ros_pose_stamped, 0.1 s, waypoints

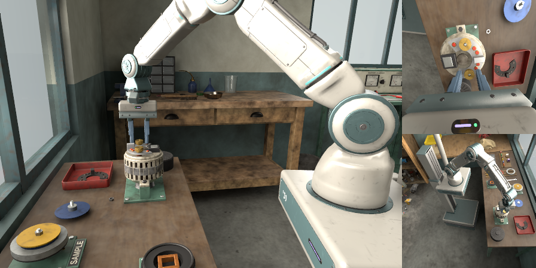R 574 -290 154, 1 0 -100, 98 19 1, 33. Base. Camera 367 554 412, 2 -96 -27, -100 -2 2
pose: {position: {x: 0.5736, y: -0.2898, z: 0.1537}, orientation: {x: 0.637, y: 0.771, z: 0.004, w: 0.001}}
gripper: {position: 0.0332}
base: {forward: 0.0000, left: 0.0000, turn_left: 0.000}

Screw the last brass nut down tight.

pose: {position: {x: 0.5734, y: -0.2899, z: 0.1536}, orientation: {x: 0.416, y: 0.910, z: 0.004, w: 0.000}}
base: {forward: -0.0001, left: 0.0000, turn_left: 0.000}
